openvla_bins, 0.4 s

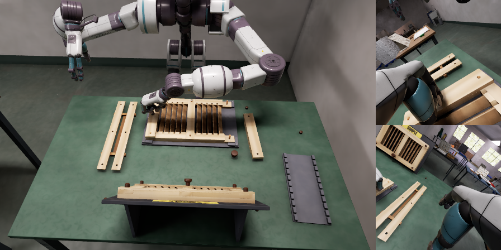R -497 -273 1247, 0 65 76, -4 76 -65, 119, tips 21 -14 152, 30 130 154, 6 130 155. L -180 -60 1350, -3 63 78, 100 5 -1, 0, tips 30 -54 100, 26 -59 154, 8 -54 93. Base. Camera 1055, 0 -65 -76

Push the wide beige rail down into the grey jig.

128 128 128 128 128 128 255 128 128 128 128 128 128 128 128 128 128 131 130 128 128 128 0 128 128 128 128 128 128 128 128 128 128 128 128
